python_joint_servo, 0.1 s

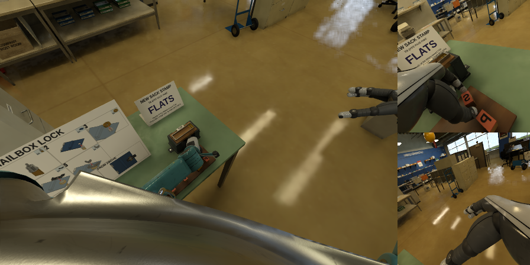R joints 12 25 18 115 56 -73 48, 492 -293 398, 33 79 -52, 91 -40 -4, 96, tips 15 -12 123, 21 106 124, 4 106 125. L joints 1 1 -28 83 -32 -55 83, 415 108 32, 17 -24 -96, -81 -59 0, 20, tips 15 -22 124, 15 -71 125, 6 -43 74. Torso joints 523. Base. Head 16 57. Camera 85 19 726, 52 15 -84, 27 -96 0
right.servo_j([0.216, 0.437, 0.316, 2.010, 0.971, -1.283, 0.838])
right.gripper.move(0.096)
right.move_thumb(0.015, -0.012, 0.123)
right.move_index(0.021, 0.106, 0.124)
right.move_middle(0.004, 0.106, 0.125)
left.servo_j([0.009, 0.020, -0.497, 1.449, -0.557, -0.960, 1.441])
left.gripper.move(0.020)
left.move_thumb(0.015, -0.022, 0.124)
left.move_index(0.015, -0.071, 0.125)
left.move_middle(0.006, -0.043, 0.074)
torso.move(0.523)
base.move(0.000, 0.000, 0.000)
head.move(0.274, 1.001)

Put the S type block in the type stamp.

right.servo_j([0.215, 0.437, 0.316, 2.010, 0.972, -1.282, 0.837])
left.servo_j([0.141, -0.007, -0.607, 1.348, -0.557, -1.209, 1.406])
left.gripper.move(0.022)
left.move_thumb(0.015, -0.021, 0.124)
left.move_index(0.015, -0.072, 0.125)
left.move_middle(0.006, -0.044, 0.074)
head.move(0.275, 0.999)
